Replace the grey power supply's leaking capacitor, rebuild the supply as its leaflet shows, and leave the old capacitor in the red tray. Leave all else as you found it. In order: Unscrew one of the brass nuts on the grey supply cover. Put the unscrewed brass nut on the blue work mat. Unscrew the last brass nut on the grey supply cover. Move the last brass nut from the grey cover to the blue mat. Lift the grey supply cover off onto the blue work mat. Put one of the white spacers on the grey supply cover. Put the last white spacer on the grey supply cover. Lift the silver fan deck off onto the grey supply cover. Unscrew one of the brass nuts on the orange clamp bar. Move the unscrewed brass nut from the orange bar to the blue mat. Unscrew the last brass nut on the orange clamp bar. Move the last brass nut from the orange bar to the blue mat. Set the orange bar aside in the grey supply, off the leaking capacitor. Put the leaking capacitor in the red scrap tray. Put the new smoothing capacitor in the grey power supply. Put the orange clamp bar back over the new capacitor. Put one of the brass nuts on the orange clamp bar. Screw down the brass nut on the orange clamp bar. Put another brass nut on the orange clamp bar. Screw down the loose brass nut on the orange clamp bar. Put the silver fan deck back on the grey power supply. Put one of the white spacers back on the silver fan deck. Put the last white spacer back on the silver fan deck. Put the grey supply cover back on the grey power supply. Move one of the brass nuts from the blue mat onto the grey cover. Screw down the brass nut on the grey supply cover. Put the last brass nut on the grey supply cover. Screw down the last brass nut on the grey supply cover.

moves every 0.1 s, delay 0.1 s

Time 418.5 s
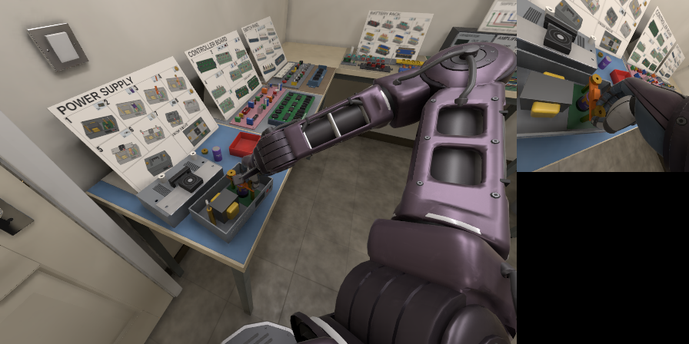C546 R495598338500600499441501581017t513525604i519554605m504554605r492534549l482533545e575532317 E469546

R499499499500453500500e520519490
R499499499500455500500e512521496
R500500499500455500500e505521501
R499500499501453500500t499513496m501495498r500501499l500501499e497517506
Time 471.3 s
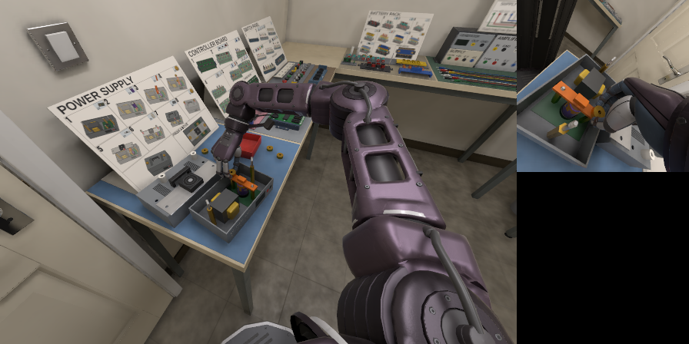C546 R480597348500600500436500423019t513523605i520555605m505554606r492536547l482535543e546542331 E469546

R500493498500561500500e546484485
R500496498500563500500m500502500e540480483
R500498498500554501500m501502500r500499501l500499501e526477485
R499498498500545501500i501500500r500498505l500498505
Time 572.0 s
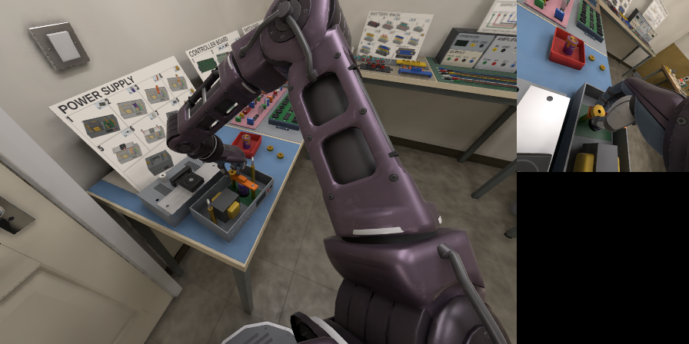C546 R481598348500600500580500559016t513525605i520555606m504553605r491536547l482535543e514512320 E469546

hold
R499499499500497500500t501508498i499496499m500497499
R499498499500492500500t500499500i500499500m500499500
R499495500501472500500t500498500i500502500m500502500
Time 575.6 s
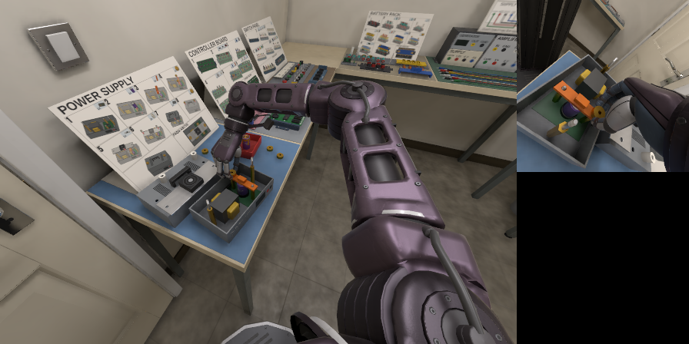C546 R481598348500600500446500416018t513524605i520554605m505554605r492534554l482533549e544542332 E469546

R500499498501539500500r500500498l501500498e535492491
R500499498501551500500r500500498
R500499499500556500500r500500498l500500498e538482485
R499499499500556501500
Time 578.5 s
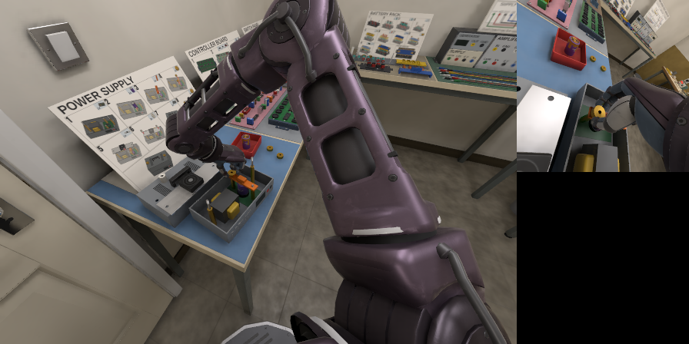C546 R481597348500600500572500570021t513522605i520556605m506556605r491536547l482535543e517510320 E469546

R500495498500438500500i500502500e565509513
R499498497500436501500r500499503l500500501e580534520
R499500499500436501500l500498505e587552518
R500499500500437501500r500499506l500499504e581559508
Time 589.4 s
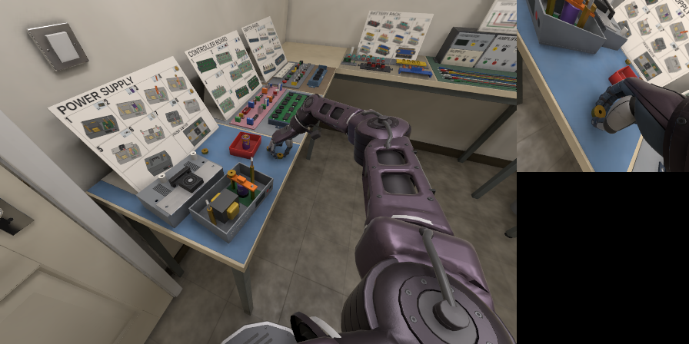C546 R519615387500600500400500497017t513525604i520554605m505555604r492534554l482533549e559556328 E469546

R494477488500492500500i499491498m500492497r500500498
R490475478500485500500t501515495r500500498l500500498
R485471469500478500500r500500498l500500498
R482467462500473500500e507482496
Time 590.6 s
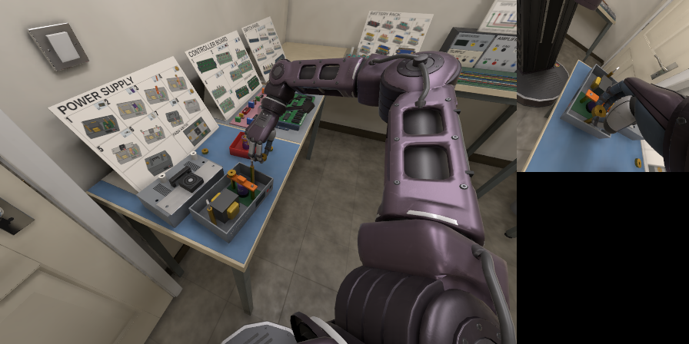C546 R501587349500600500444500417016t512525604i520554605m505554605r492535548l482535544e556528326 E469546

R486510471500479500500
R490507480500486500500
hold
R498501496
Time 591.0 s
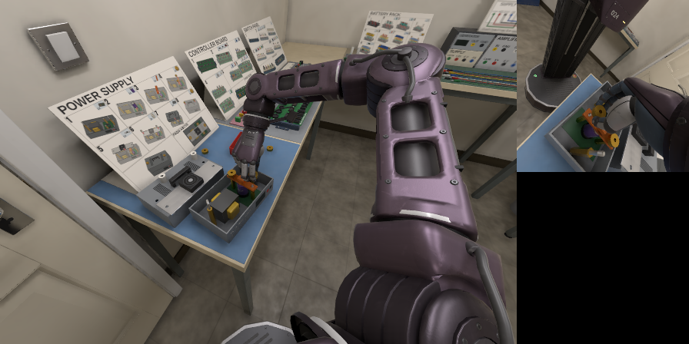C546 R496591339500600500468500405016t512525604i520554605m505554605r491536547l482535543e553528327 E469546

hold
hold
hold
R500503500
R500507500
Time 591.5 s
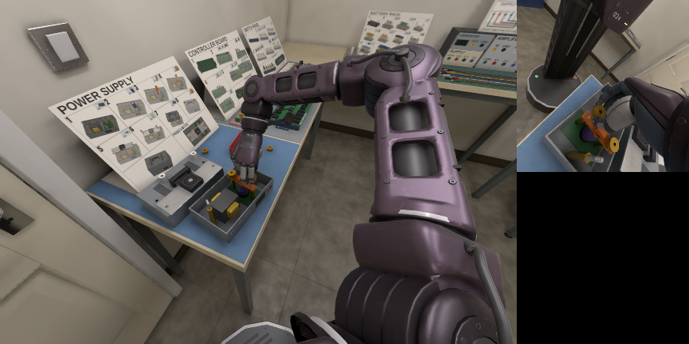C546 R496592338500600500468500405016t512525604i520554605m505554605r491536547l482535543e552528327 E469546

R500511500
R499512499
R499510499
R500508499
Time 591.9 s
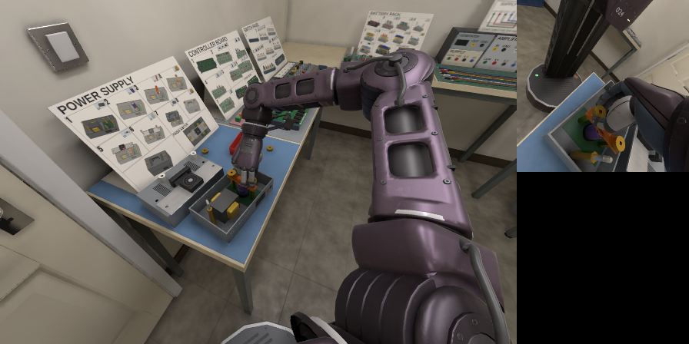C546 R496596339500600500468500405016t512525604i520554605m505554605r491536547l482535543e552531328 E469546

R500504499
hold
hold
R500499499500511500500e513507498
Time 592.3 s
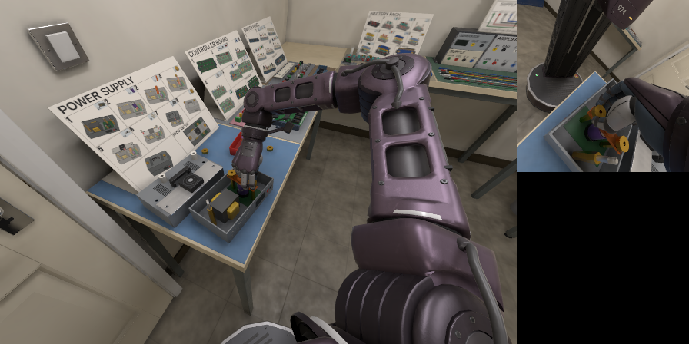C546 R496597339500600500468500405016t512525604i520554605m505554605r491536547l482535543e552531328 E469546

R500500499500523500500e526514495
R500500499500538500500e539520490
R500500499500548500500e545522485
R501499499500553500500
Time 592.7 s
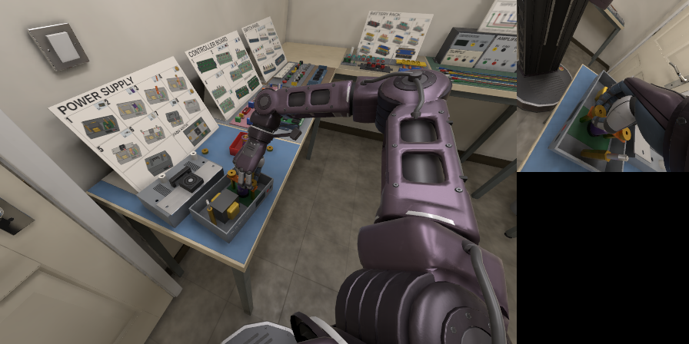C546 R496598339500600500436500423016t512525604i520554605m505554604r491536547l482535543e560536326 E469546

R501499499500554500500e541512478
R500500499500554500500
R500500499500553500500
R500499498500551501500
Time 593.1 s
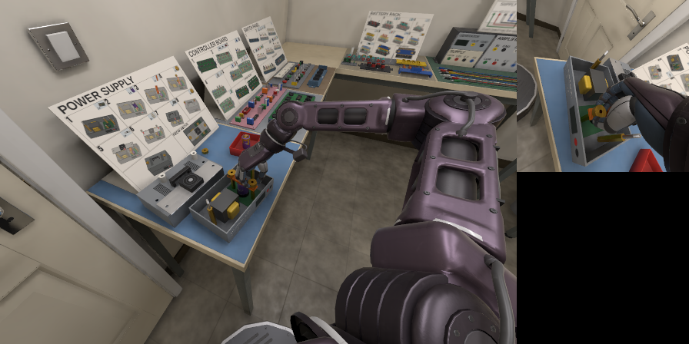C546 R496597339501600500400501494016t512526604i520554605m505554605r491536547l482535543e578541317 E469546

R500500498500548500500e515509490
R500500498500548500500e505513497
R500500498500551499500
R500499498501553500500
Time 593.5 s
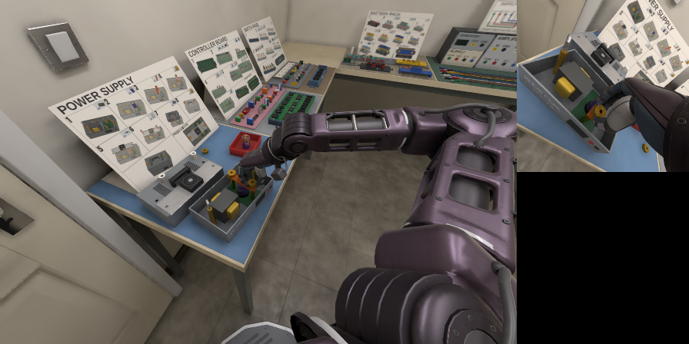C546 R496597338500600499413500550016t511526604i520554605m505555605r491536547l482535543e582544315 E469546

R499499499501554500500
R499499498501552499500e463484523
R498499498500548499500e453467522
R498499498500546499500e442445516
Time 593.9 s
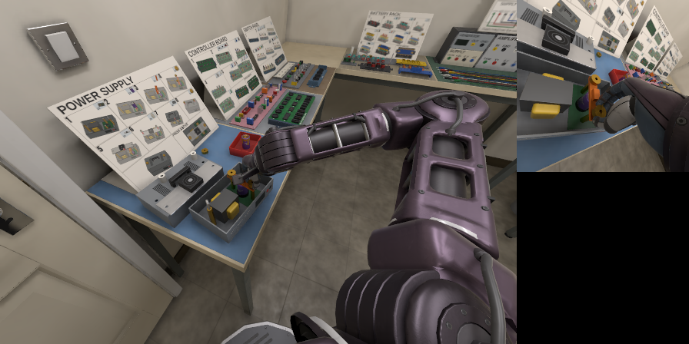C546 R495597338499600499474500596016t511526604i520554605m505555605r491536547l482535543e568538323 E469546

R499498498500549499500e431432507
R500498499500553498500t505514496i498490497r500501500e425436499
R500497499500555497500e425447491
R500497498500552498500e432459485
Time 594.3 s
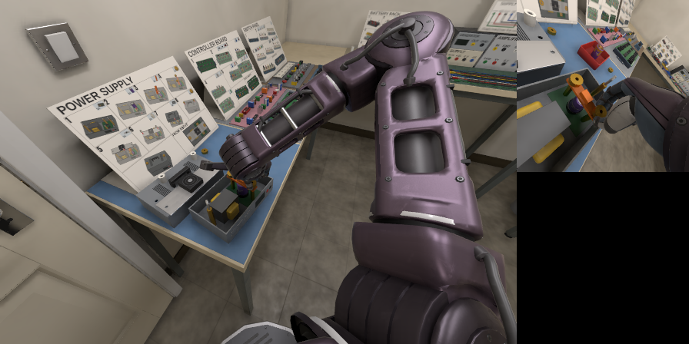C546 R495597338499600499541501591016t511526604i519555605m505555605r491536547l482535543e541515323 E469546

R500497498501535498500e455474487
R500497498501516499500
hold
hold
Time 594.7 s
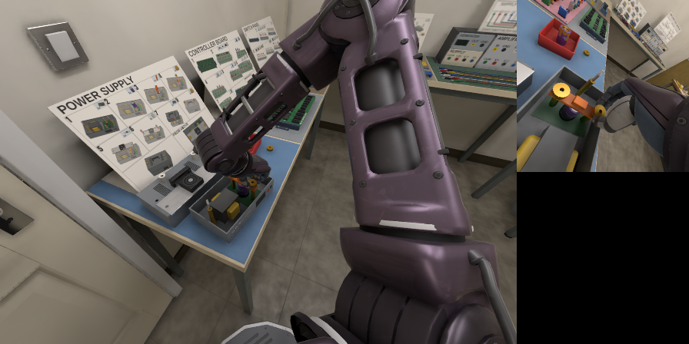C546 R495597338499600500567501575016t513526604i519555605m505555605r491536547l482535543e530509320 E469546

hold
R500498499500498499500t501507498i499494498m500496498
R500498500500492499500t499500500i500499500m500499500
R501494500500472499500t500498500i500502500m500502500
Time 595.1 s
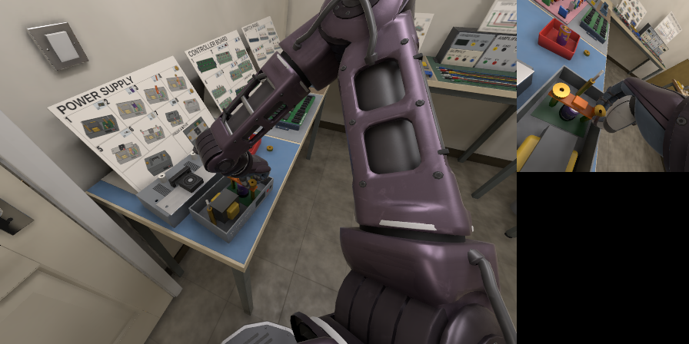C546 R495597338499600500564501577018t513525604i519555605m505555605r491536547l482535543e531509320 E469546

R501491500500451499500t500498500i500503500m500503500e548504499
R501492499500439500500e569517500
R500497498500436500500m500501500e581536500
R499500498501438500500t500498500r500498502l500500502e583553496
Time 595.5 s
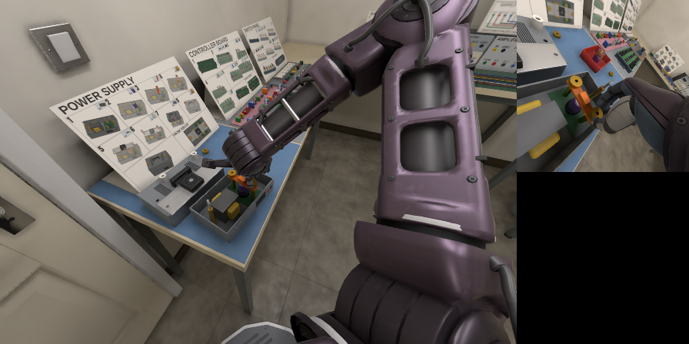C546 R495595338500600499495501600022t513523604i519558605m505558605r491536547l482535543e554515321 E469546

R500500499501440500500r500499503l500499502e577562489
R501499501501445500500t500498500r500498506l501498505
R501499501501449501500r500499504l500499503e539532483
R499500500500452501500l500500502e524528489
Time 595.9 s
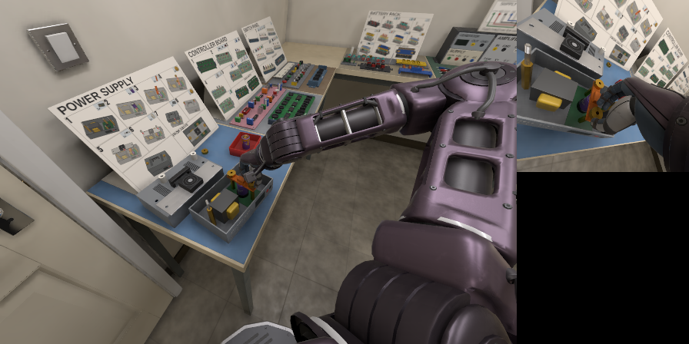C546 R495595338501600500433501574024t513521604i519558605m505558605r492534551l482533546e574531317 E469546

R499500500500453500500i501500500r500500502l500500501e515527495
R500500500500454500500l501500501e506523500
R500500500501453500500r500500502e498519505
R499500500501449500500r500500502l500500501
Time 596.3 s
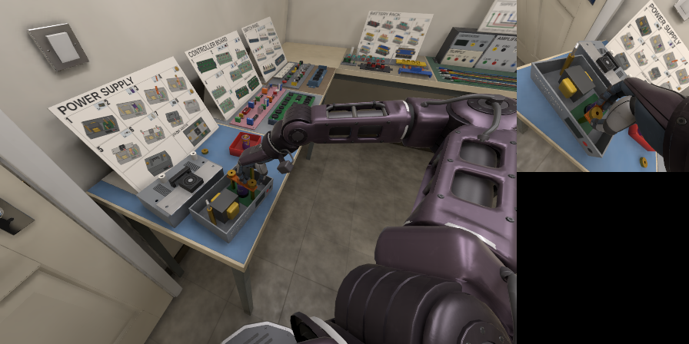C546 R496595338501600500401501513024t513521604i520558605m505558605r492534554l482533548e580542315 E469546

R499500499500444500500l500500501
R498500499500440500500l500500501
R498501498500439501500l500500501
R498503498499445501500
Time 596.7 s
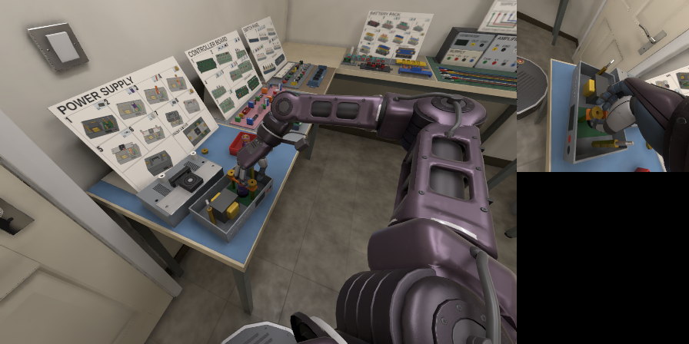C546 R496595338500600500421501439024t513521604i520558605m505558605r492534555l482533549e569543323 E469546

R499504498499453500500e462493517
R499505498500458500500l501500501e461474512
R500503499501472500500t500499500e470470506
R500501500501487500500
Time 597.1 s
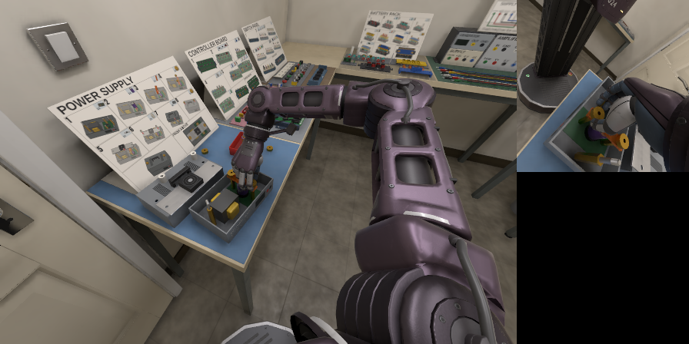C546 R495597338500600499466499406025t513520604i520558605m505558605r492534555l482533550e555537328 E469546

hold
R501499499
hold
Rt500504500i500495500m500496500
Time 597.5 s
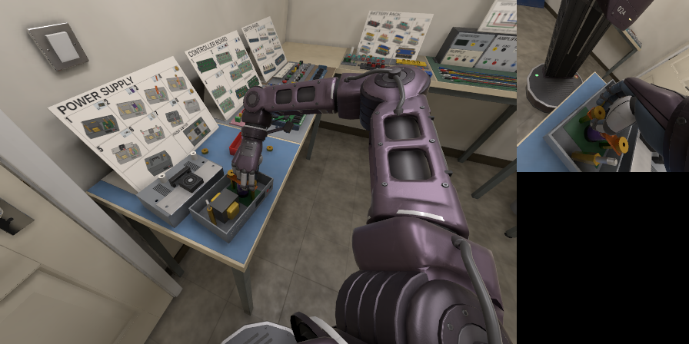C546 R496597338500600500468500405025t513520604i520558605m505558605r492534555l482533550e554535328 E469546

R499500499
R499500499500501500500t500504500i500495500m500496500
R500500499500502500500t500499500i500494500m500496500
Ri499499500m501498500
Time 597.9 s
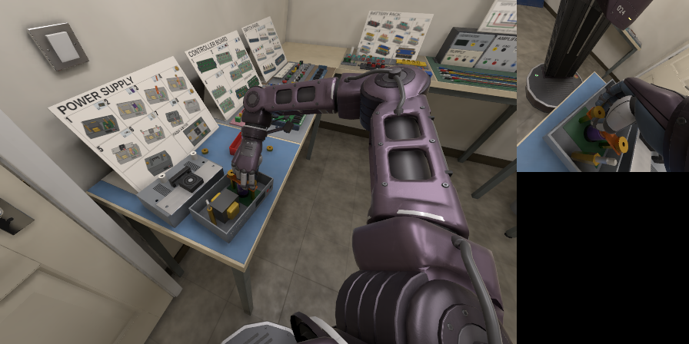C546 R495597338500600500467500406019t513522604i521554606m505554605r492534555l482533550e554536328 E469546

R500500499500502500500t500505499i499497499m500499499
R500500499500506500500t501512497i499496498m500497498r500500498l500500498
R500500499500517500500t501515496i499493497m500494497
R499500499501530500500r500500497
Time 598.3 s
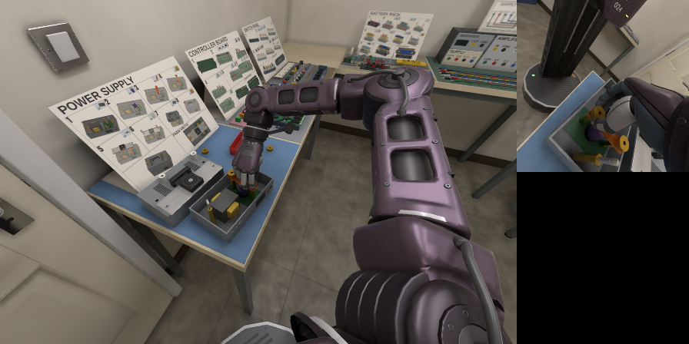C546 R496597338500600500458500409017t512523604i520553605m505554605r492534554l482533549e557536327 E469546

R499499499500545500500i498492498m500493498l501500498e538510486
R500499499500555500500r500500498
R500499499500560500500t502513497r500500498l501500498e545514477
R500499499500559500500
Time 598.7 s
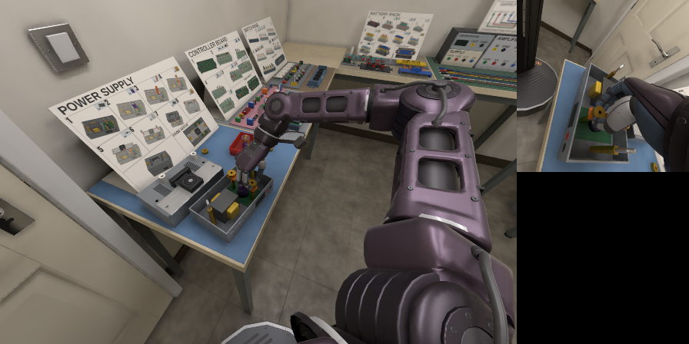C546 R496597338501600500410501457017t512524604i520553605m505554605r492534552l483533547e572540321 E469546

R500499499500554500500r500500498l500500498
R500500499500551500500
R500500499500549500500
R500500499500548500500r500500498l500501498
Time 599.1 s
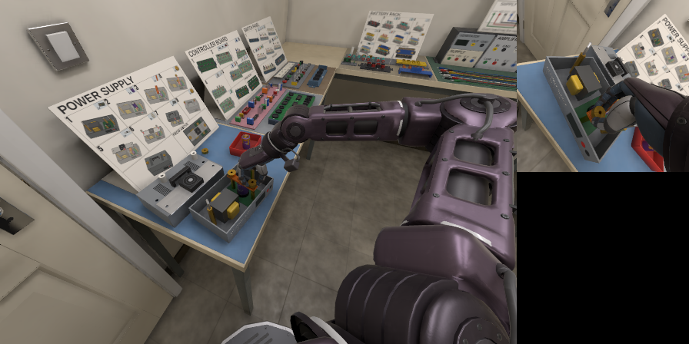C546 R496597338501600500403501526017t512524604i520553606m505554605r492534550l482533545e581540315 E469546

R500500499500550500500
R499500499501553500500
R500500499501557499500
R499500499501560499500t503512497r500501499l500501499
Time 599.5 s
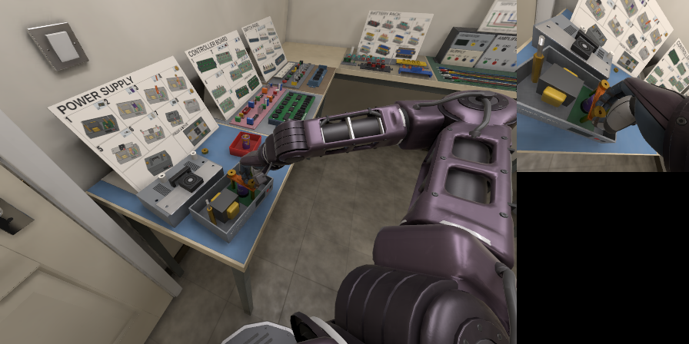C546 R495597338500600499436500577017t512524604i520553606m505554605r492534548l482534543e579540316 E469546

R498500498500560499500e440463524
R499500498500560499500e424440515
R500499499500562498500e415431503
R501499499501562497500m499491496r499501499e417443493
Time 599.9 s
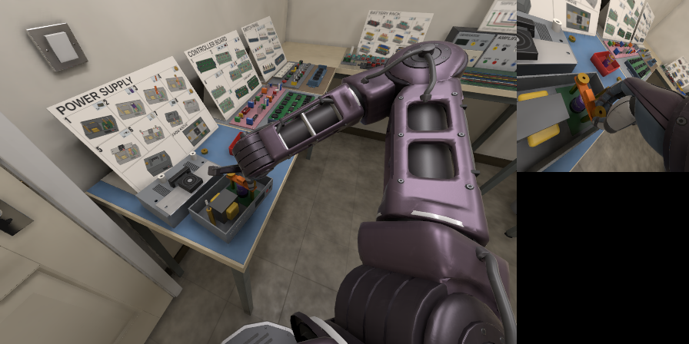C546 R495597338498600499521502598017t512525604i520554606m505555605r492535547l482535543e549520324 E469546

R501499499501556498500e430459487
R500499499501534498500
R500499499500514499500i499491497m500493497r500501500
hold
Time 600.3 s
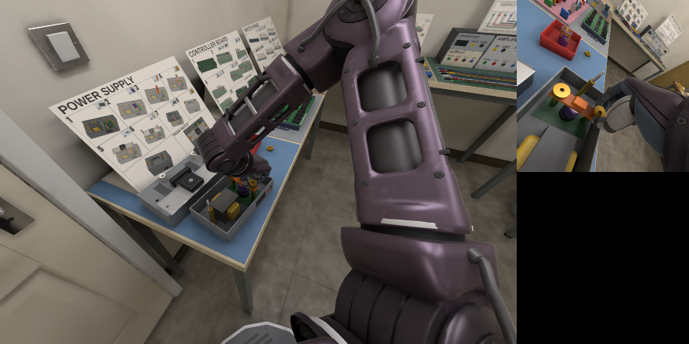C546 R496597338499600500566500575017t513525604i520554606m504554605r491535547l482535542e532510321 E469546

hold
R500499498500497499500t501511497i499493498m500494498
R500499499500492499500t501505499i499497499m500497499
R500495499500472500500t500499500i500501500m500501500
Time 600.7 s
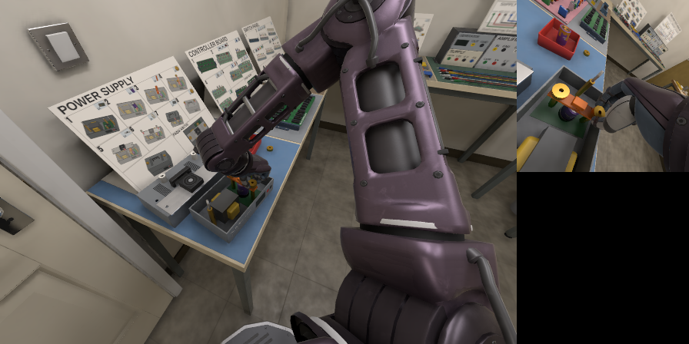C546 R496597338500600500564500577017t514524605i520553606m504554605r491536547l482535542e532510321 E469546

R500492499500452500500t500497500i500503500m500503500
R500493498500439500500t499497500i500504500m500504500e565513497
R500496498500436500500m500502500e579533498
R499499498501438501500i500503500r500500502l500499501e584553495
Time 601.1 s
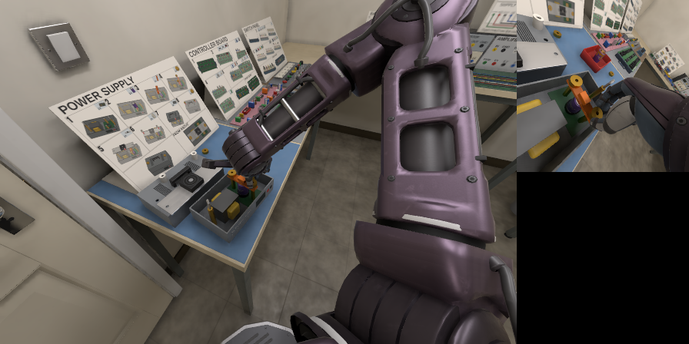C546 R496595338501600499494501600024t513521605i520557606m504557605r491536547l482535542e554515321 E469546

R499500499501441501500m501501500r500499503l500498504e576562490
R500500500501445501500r500498506l500499503
R501499501500449501500l501499505e541533483
R500500500500452500500r500500503e526526488
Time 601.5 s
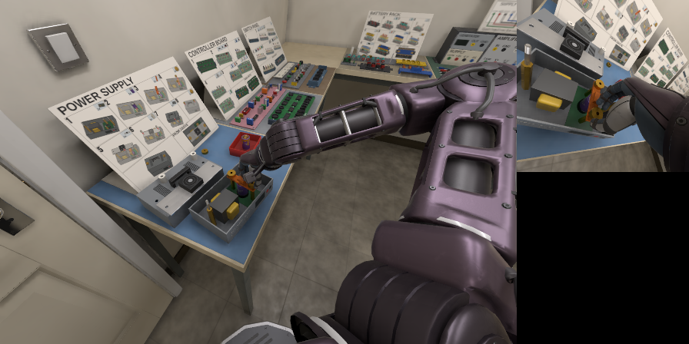C546 R495595338500600499427501569025t513520605i520559606m505558605r492534552l482534546e577533316 E469546

R499500500500453500500i500499500r500500502l501499503e514526495
R499500501501453500500r500500502e507524500
R500500501501452501500l500500502e498519505
R500500499500448500500l500500501
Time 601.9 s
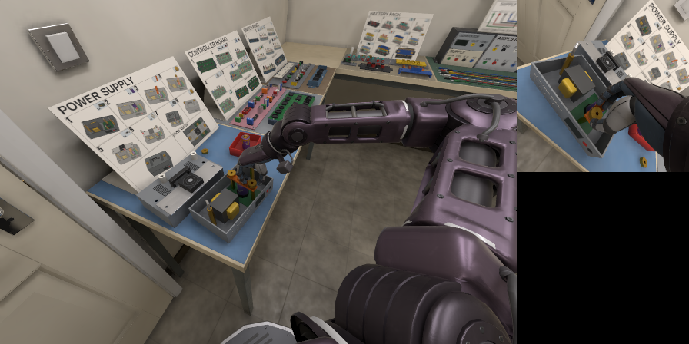C546 R496595338501600500401501512025t513520605i520558606m505558605r492534555l482533549e580542316 E469546

R499500498500445500500r500500501
R498500499500441500500
R498501499500439501500
R498502499499444501500
